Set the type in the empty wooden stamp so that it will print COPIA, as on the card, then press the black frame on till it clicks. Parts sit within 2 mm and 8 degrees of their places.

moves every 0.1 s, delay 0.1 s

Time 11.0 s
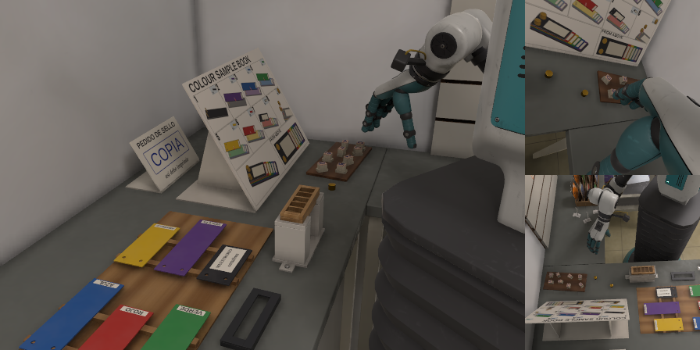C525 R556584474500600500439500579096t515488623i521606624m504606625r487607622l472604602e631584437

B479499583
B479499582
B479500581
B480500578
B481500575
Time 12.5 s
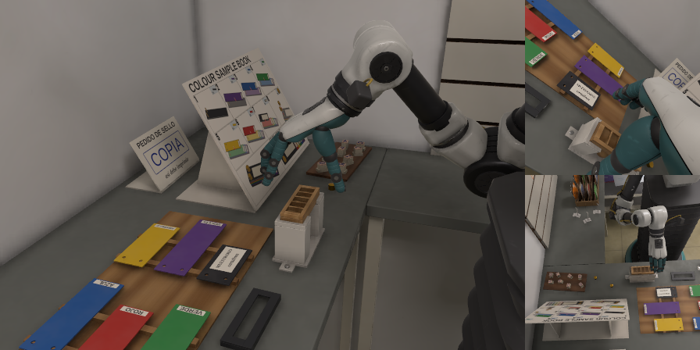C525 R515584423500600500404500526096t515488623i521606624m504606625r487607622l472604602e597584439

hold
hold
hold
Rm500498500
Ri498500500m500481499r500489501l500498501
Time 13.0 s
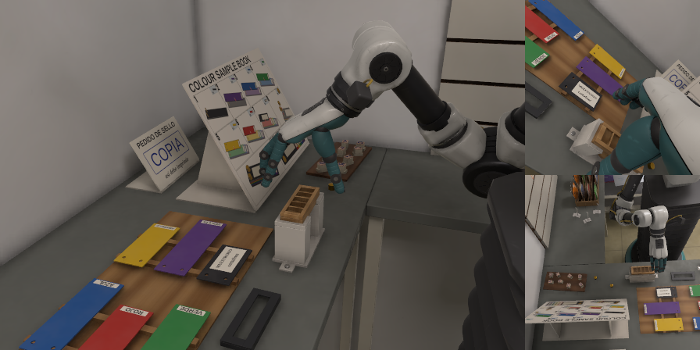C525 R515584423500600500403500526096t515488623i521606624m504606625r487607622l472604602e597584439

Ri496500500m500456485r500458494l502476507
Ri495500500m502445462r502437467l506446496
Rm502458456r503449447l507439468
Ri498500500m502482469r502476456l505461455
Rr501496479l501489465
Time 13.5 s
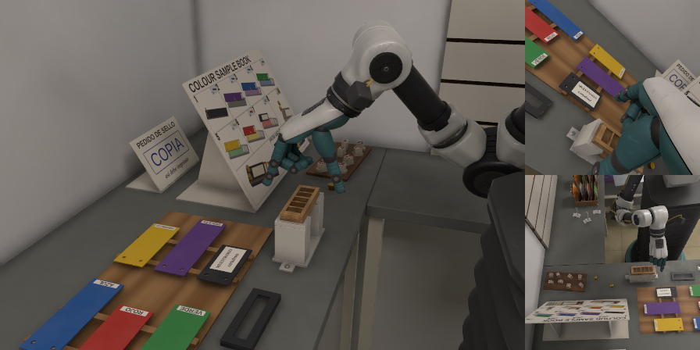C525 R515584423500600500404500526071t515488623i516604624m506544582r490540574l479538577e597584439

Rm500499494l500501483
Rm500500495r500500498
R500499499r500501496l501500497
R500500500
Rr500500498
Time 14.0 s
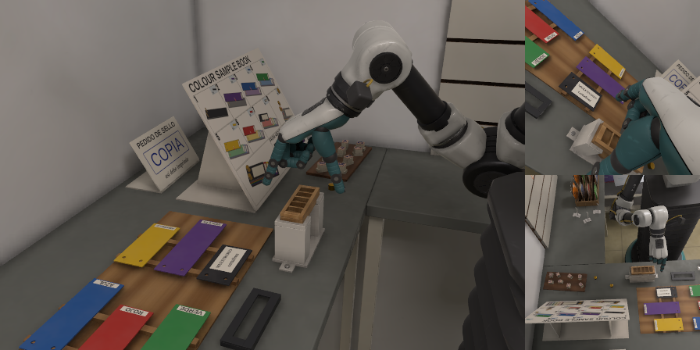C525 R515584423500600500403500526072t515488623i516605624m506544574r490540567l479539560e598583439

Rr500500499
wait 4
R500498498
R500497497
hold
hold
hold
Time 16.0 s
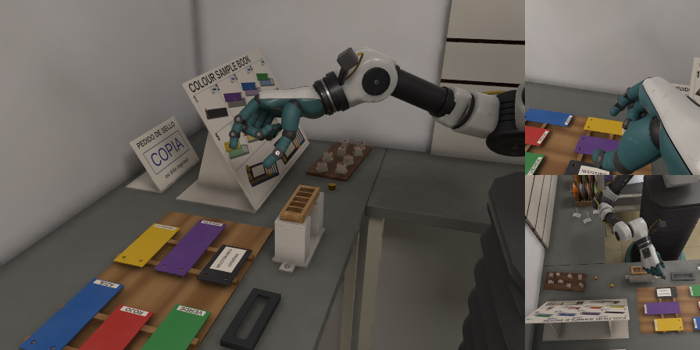C525 R493569432443567454420466550028t515516625i516574626m506544574r490540566l479539560e615569459

R497486510491504509500t500500499i500497499
R499493503t501513497i501484496m500500498r500500498l500500498
R499498499499500501500t500504499i500496499m501500500r500500499l500500499
Rt501519496i502484496m500500498r500501498l500500498
Rt499499501i499504502m500500501r500500501l500500501
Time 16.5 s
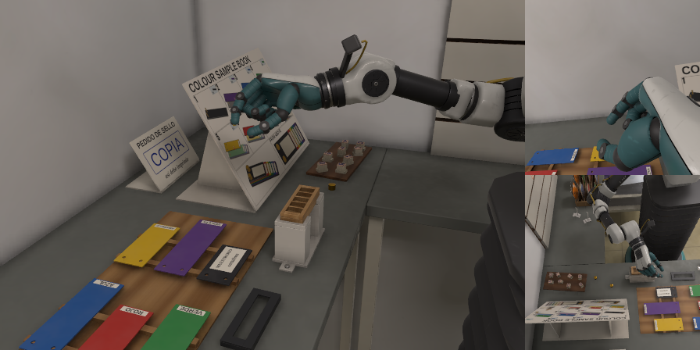C525 R492564436434555449426464557010t516528623i516562624m507544573r490540565l479539559e617567460

Rt499495502i498508502
hold
R500496498498500501500i499506501
R500492496495500502500
R499487495491500504500
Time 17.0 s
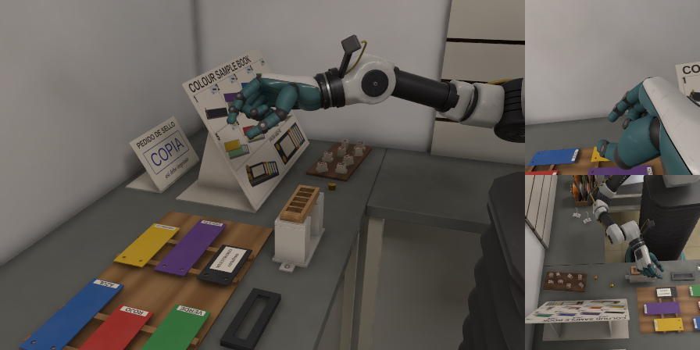C525 R492563436433553448426465558016t515525625i515569626m506544574r490540566l479539560e617567460

R499482494487499506500
R499477495482499508500
R499472498478500510500
R499468502475501511500
R500464507471502512500
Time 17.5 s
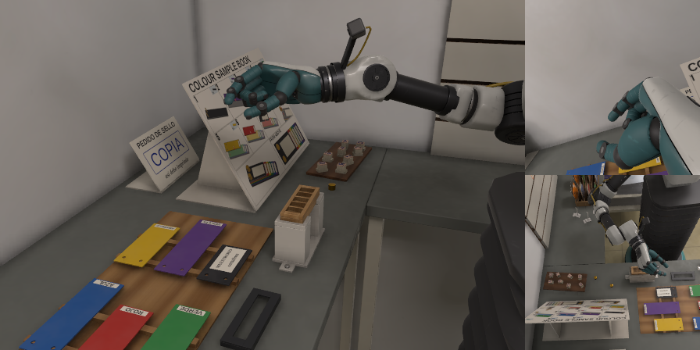C525 R491552434429528436430474566017t515524625i515569626m506544574r490540566l479539560e617569458

R502462514468503513500
R504462523464505515500
R505464533462507515500
R506469542460509515500
R508476551459510514500
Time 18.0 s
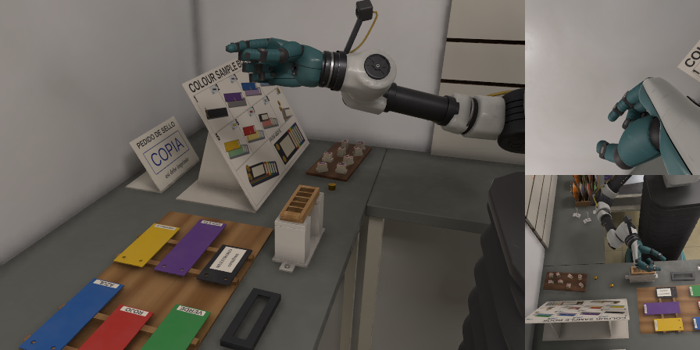C525 R492532446424472441438503579017t515524625i515569626m506544574r490540566l479539560e617572456

R511486557458512513500
R513497562458513512500
R515509564458515511500
R517519563459516510500
R518530560460517508500
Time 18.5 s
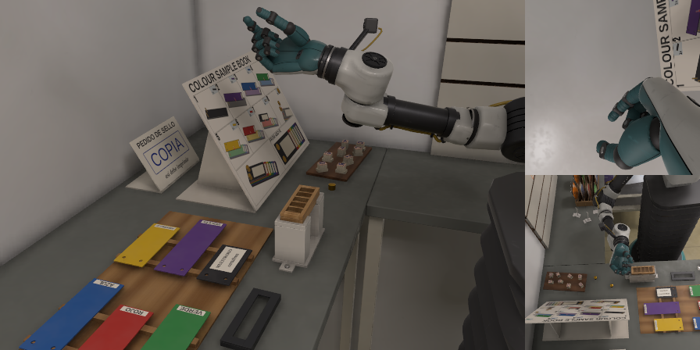C525 R499529479427432495450548573017t515524625i515569626m506544574r490540566l479539560e618575452

R519538555463516507500
R519543547465516505500
R519545539468515503500
R518545530472514502500
R517542523476512501500
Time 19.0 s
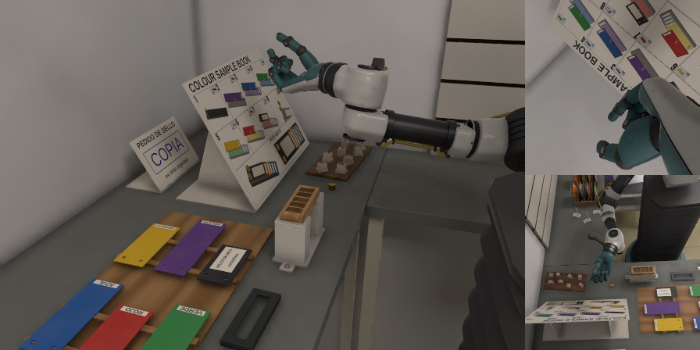C525 R508550507439441553461581544017t515524625i515569626m506544574r490540566l479539560e617578448

R515538516479511501500
R513531511483509500500
R509523507487506500500
R506514504492504500500
R503506501496502500500
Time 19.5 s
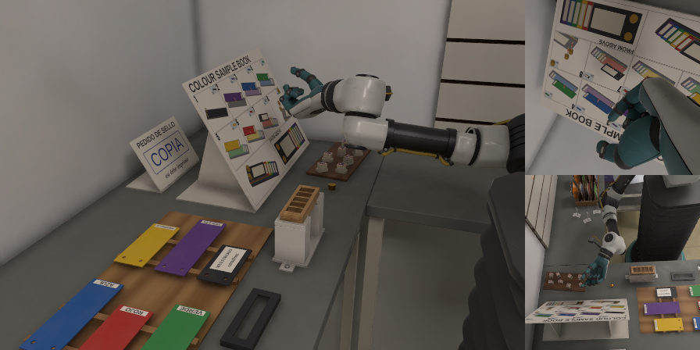C525 R515568515449461577466591524017t515524625i515569626m506544574r490540566l479539560e618579447

hold
hold
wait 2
R499498499
hold
R499498499
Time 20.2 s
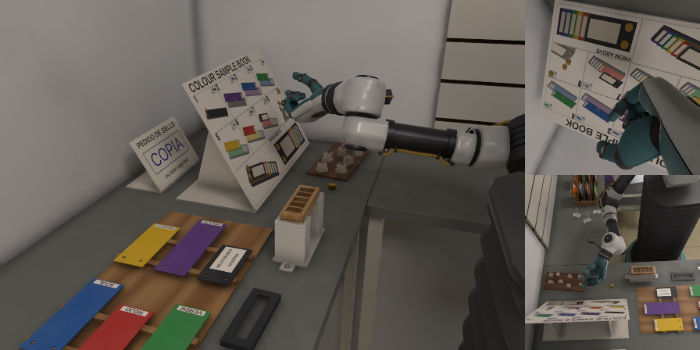C525 R516569515450462578466591522017t515524625i515569626m506544574r490540566l479539560e617579446

hold
hold
R500499499499500500500
R501502501494501502500
R502505502487503505500
R503512505475506509500
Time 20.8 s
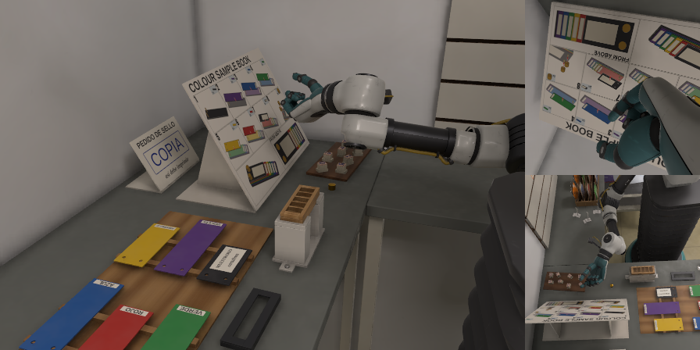C525 R516570516452468582463592515017t515524625i515569626m506544574r490540566l479539560e617579447

R504519506465509512500
R505524505458512512500
R506527503455515509500
R509528502454517506500
R512528503454519504500
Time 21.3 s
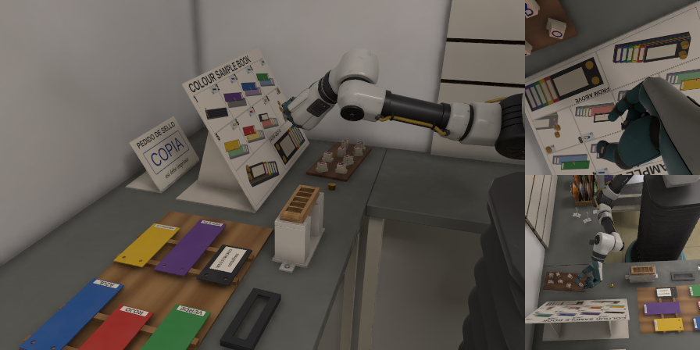C525 R520585519474524593446577465017t515524625i515569626m506544574r490540566l479539560e615570457

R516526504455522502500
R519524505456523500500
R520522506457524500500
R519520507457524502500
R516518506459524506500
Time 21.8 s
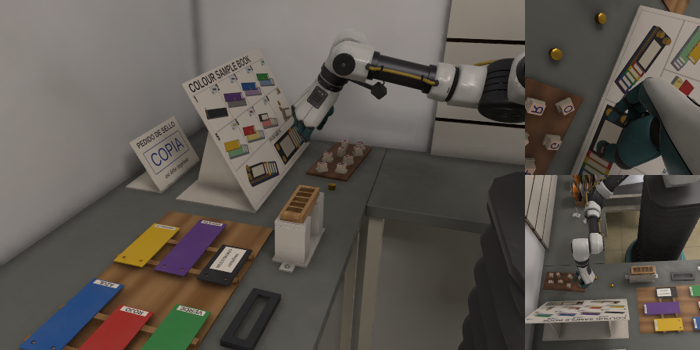C525 R530601522505584555425539446017t515524625i515569626m506544574r490540566l479539560e610558468

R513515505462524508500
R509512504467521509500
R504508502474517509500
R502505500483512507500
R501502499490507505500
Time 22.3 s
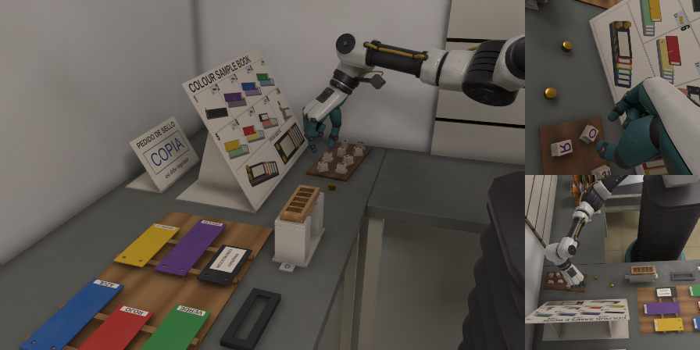C525 R534608522502600504407503463017t515524625i515569626m506544574r490540566l479539560e605552471

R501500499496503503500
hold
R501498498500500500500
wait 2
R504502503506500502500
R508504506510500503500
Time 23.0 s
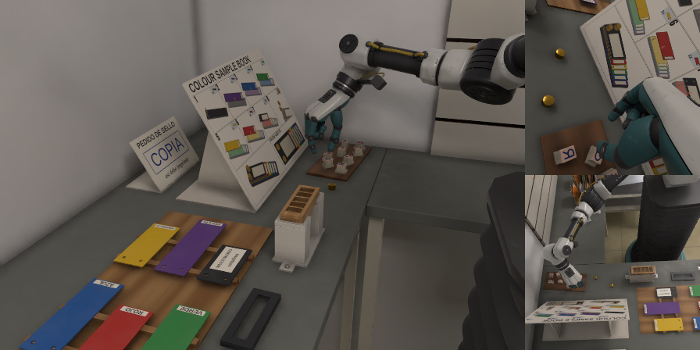C525 R534608522499600500406500466017t515524625i515569626m506544574r490540566l479539560e606552471

R510506508509499503500
R509505507
R506506506
R504505504500499500500
R502505502
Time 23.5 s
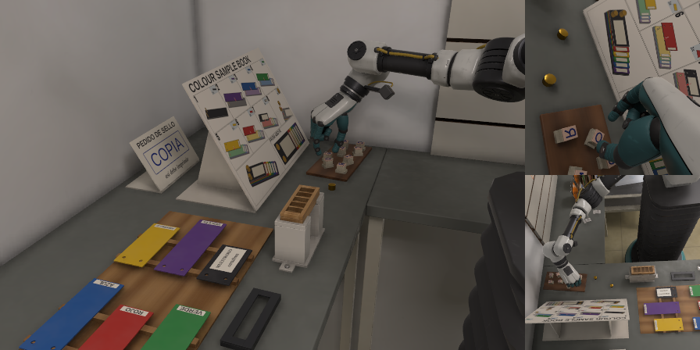C525 R537612527496599510407500465017t515524625i515569626m506544574r490540566l479539560e609552471

R502505500500499500500
R502508499
R501509498
R500508498
R501505498
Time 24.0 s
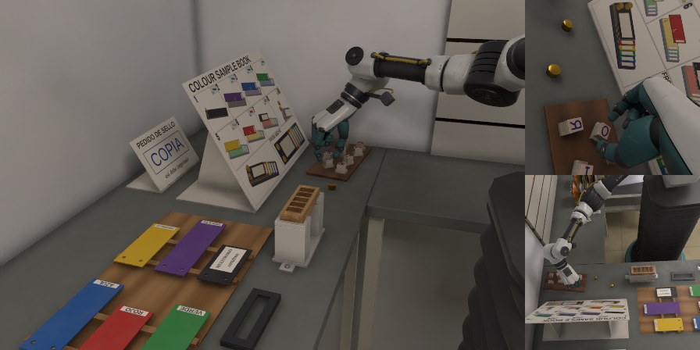C525 R538616528496599509407499463017t515524625i515569626m506544574r490540566l479539560e605553470

hold
R501499498
hold
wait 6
Rt500507500i500494500
R502498498
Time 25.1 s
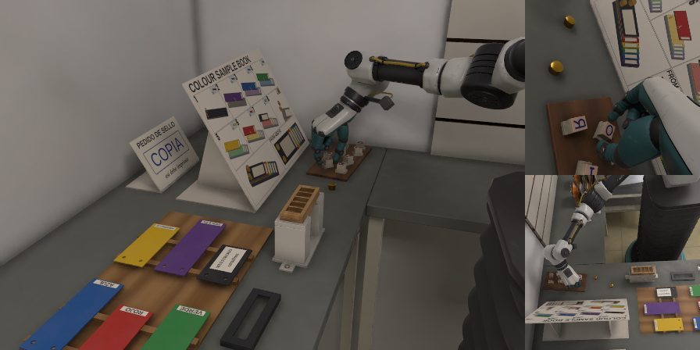C525 R538618528496599509407500463015t515526625i515568626m506544574r490540566l479539560e605554470

Rt500507500i500494500
Rt501506500i501493500
Rt500505500i501493500
Rt501506498i501493498
R500498498t501513495i502487495m500500497r500500497l500500498
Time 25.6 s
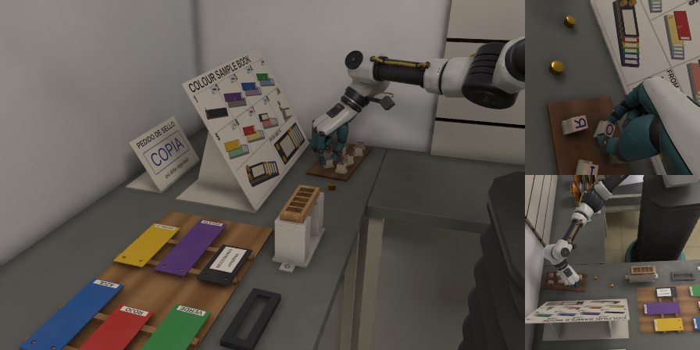C525 R538618528496599509407500463006t515531625i515562627m506544574r490540566l479539560e605554470

Rt502519493i503483493l501500497
R500494498m500500497r500500497
R501487498t502519494i503482494m500500497r500500497l501501497
R497476494500502500500m500500497r500500497
R490466486500506500500m500500497r500500497l500500498
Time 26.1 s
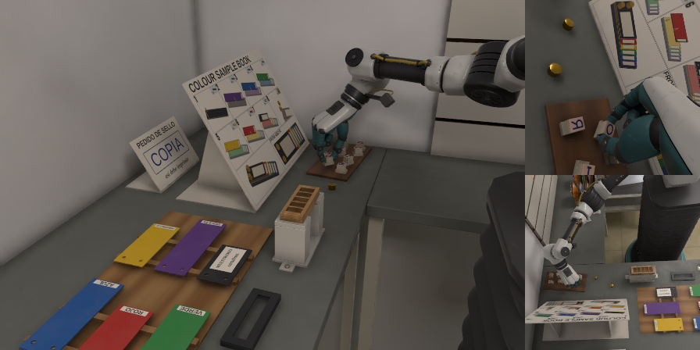C525 R538614527496599509407500464005t515533624i516561626m506544569r490540561l479540555e608552471

R481464473501510500500t502518494m500500497r500500497l500500498
R473471459500512500500
R468478447500514500500i503482493m500500497r500501497l500501498
R467480442499515500500
R470480438499516501500m500500497l500501498
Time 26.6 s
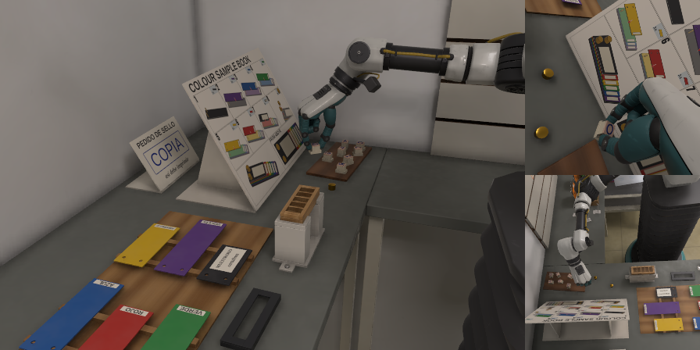C525 R525601507499599511401501484005t515533624i516561626m507544565r490541557l479541552e620550471

R474480435499516501500
R479481434500516500500m500501498r499501499l500501499
R484480435500516500500
R489482437500515500500
R494487442500514500500r500502499
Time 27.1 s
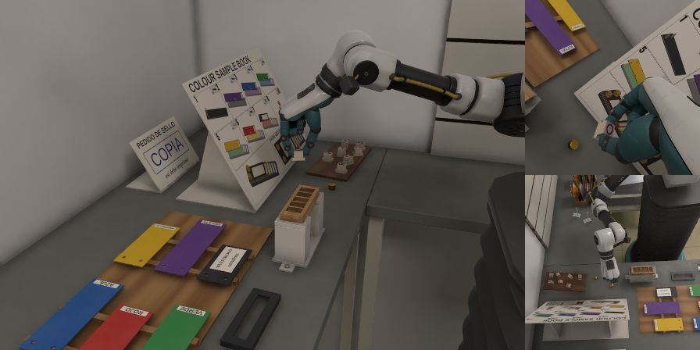C525 R516591475501599510401499512005t515533624i516561626m507545563r490541556l478542551e614571457

R497492447500512500500
R500495450500511499500
R503498450500510499500
R503501455500509499500
R503505467500506499500
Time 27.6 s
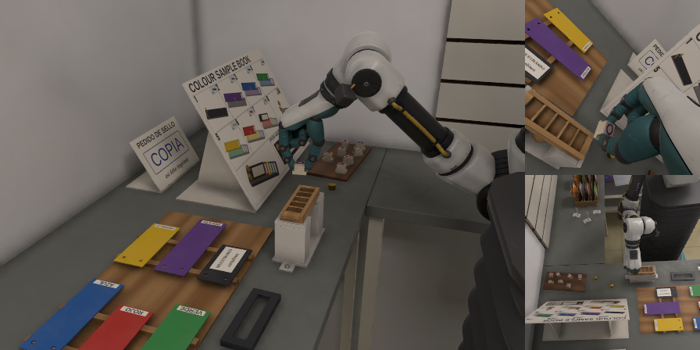C525 R516589451502600509405499531005t515533624i516561626m507545563r490543556l478542551e596592419

R502506481501503498500
hold
hold
hold
hold
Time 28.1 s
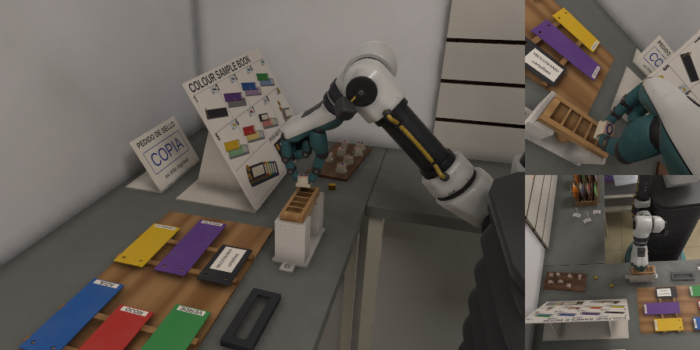C525 R517591446504599510406500534005t515533624i516561626m507545563r490543556l478542551e593593409

Rt503518494
R500499498
R500501498500501501500
R501506499501503502500
R502509499503504503500
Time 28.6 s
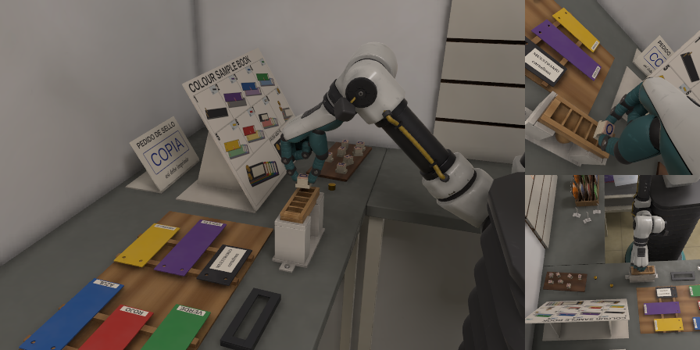C525 R517592446502599510406499535005t515533624i516561626m507545563r490543556l478542551e594594408

R502509498
R500506498
R500505499500501500500
R500504500
R500503499
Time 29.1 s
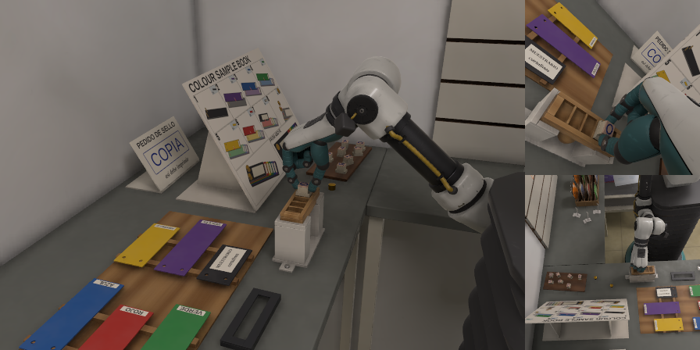C525 R518596446501599512408496538005t515533624i516561626m507545563r490543556l478542551e597594404

R499503499
R500504498
R500503499
hold
R500501499
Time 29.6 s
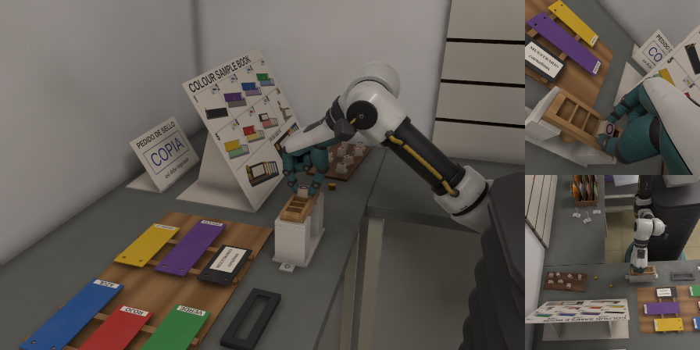C525 R517598446501599512408496538005t515533624i516561626m507545563r490543556l478542551e598595404

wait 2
Rt503512497i501488496
Rt500503499i500497499
Rt500498500i500501500
Rt500496500i500503500
Rt500493500i500506500m500500501r500499501l500500501
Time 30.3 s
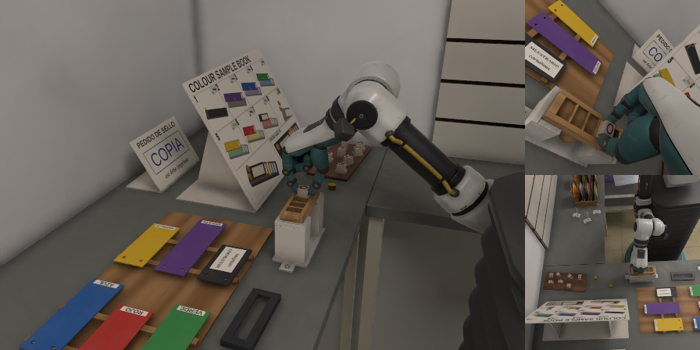C525 R517598446501599512408496538007t515532624i516563626m507545563r490543556l478542551e598595404

Rt500492500i499506499m500499505r500498504l500498504
Rt500492500i499503499m500499506l500499503
Rt500493501m500500506r500499507l501498505
R500497499t500499500i500499500m500500506r500499505l500500503
R500490499499500498500t500502500m500500505r500499504l500500503
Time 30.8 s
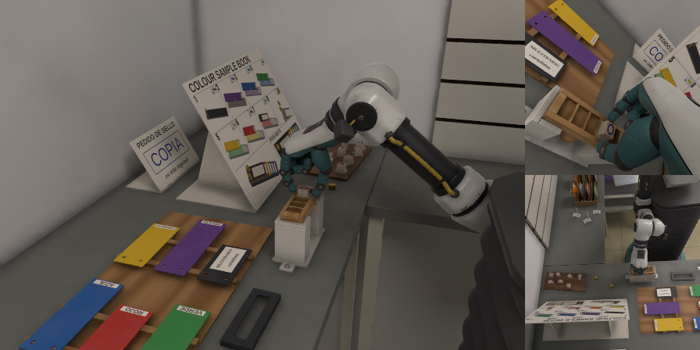C525 R517598446501599512408496538018t515523624i515568625m507544569r490541562l478540556e598595404

R501483504498499497500m500499504r500500502l500500502
R504482518499497498500m500500502r500500502
R509486533500495499500r500500502
R510493543501493499500l501500501
R508499546502493499500
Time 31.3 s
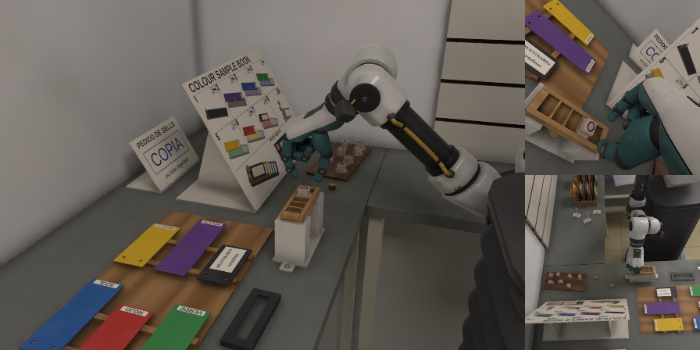C525 R520592455504599511406500534015t515526624i515568625m507544574r490540566l478540558e605589430

R505503548502493499500
R502507555502493500500l500499501
R499509562502492500500
R498511567503491500500
R499511569503491500500
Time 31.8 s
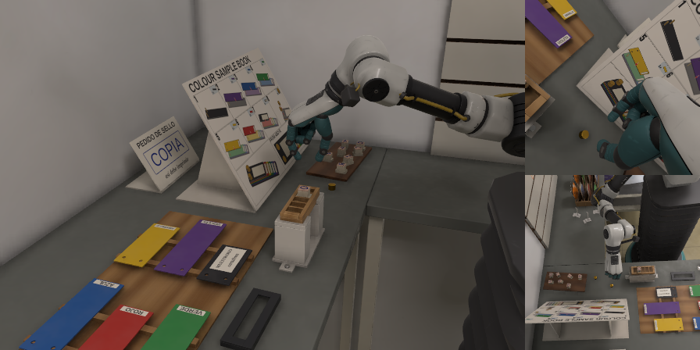C525 R521596484504599515402501521015t515526624i515568625m507544574r490540566l479539560e620565461

R502512570503491501500
R506512569503491501500
R514512567504490501500
R522512564504490501500
R534512559504490501500
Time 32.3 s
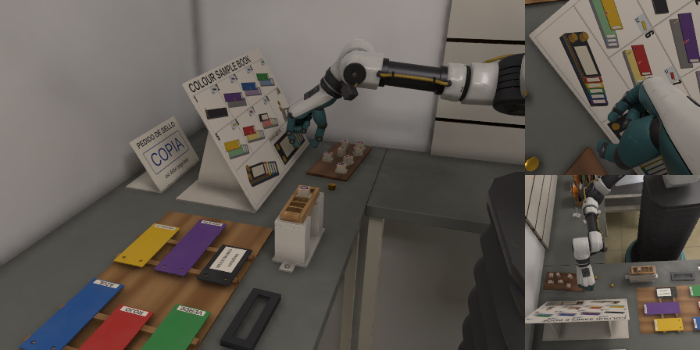C525 R524602518501598520400500504015t515526624i515568625m507544574r490540566l478539560e617555469

R544511552503491500500
R554510543503493500500
R558509535502495500500
R557508525501497500500
R548507517
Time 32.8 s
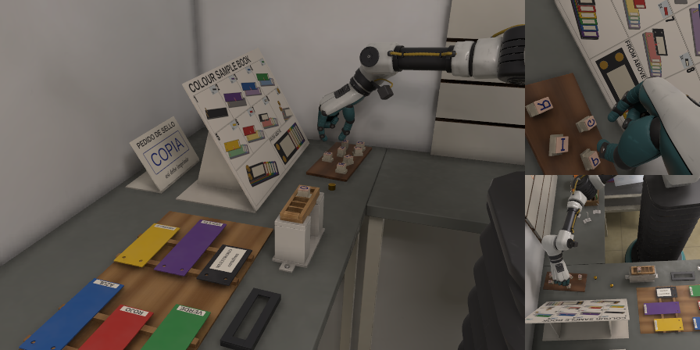C525 R548608542498597524400500492015t515526624i515568625m507544574r490540566l478539560e623541475

R533508509
R518507503
R507504498
R502500497500500500500
hold
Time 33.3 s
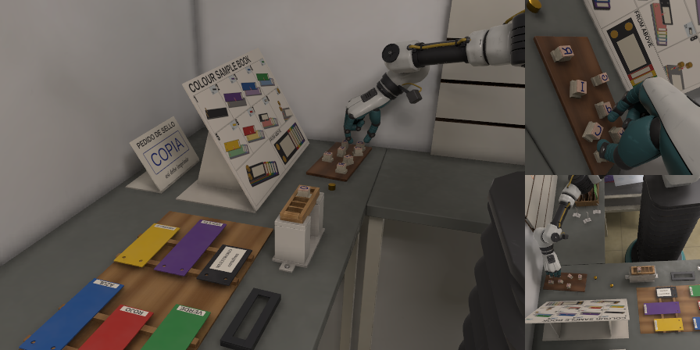C525 R560612547498597524400500491015t515526624i515568625m507544574r490540566l478539560e625538475

hold
R500499498
R500502498
R500505498
R500507498
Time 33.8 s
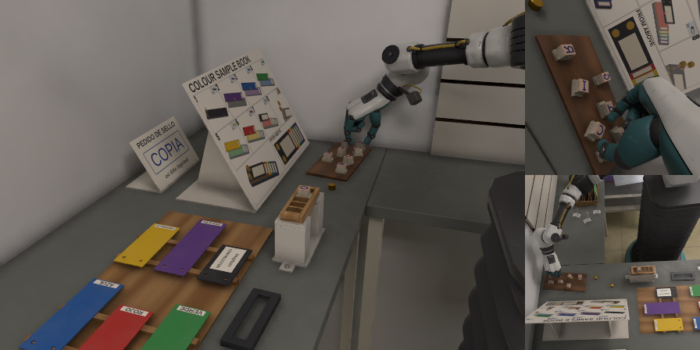C525 R560614547498597524400500491015t515526624i515568625m507544574r490540566l478539560e624540475

R500509498
R500508497
R500505497
R500501498
hold
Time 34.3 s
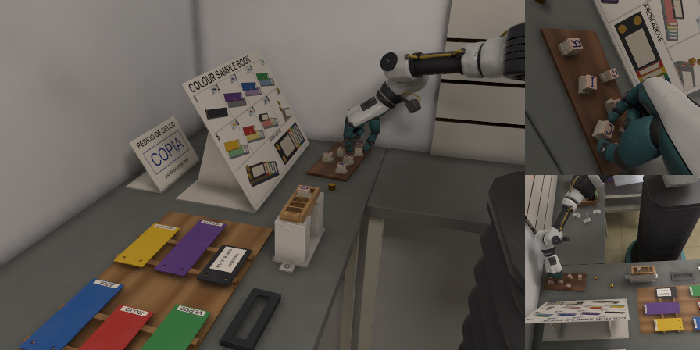C525 R560618547498597524400500491015t515526624i515568625m507544574r490540566l478539560e622544474

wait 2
Rt500504500i500496500
hold
Rt500504500i500496500
Rt500504500i500496500
Ri500496500
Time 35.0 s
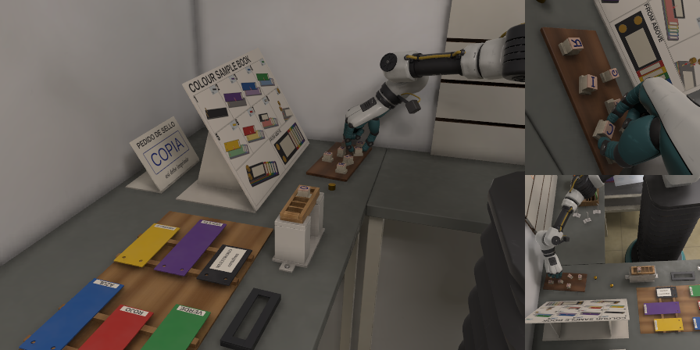C525 R560618547498597524400500491009t515530624i515564625m507544574r490540566l478539560e622544474

Rt500503500i500495500
Ri500496499
Rt501509497i502491497m500500498r500500498l501501498
Rt502516495i503485494m500500497r500500497
Rt502517494m500500497l501500497
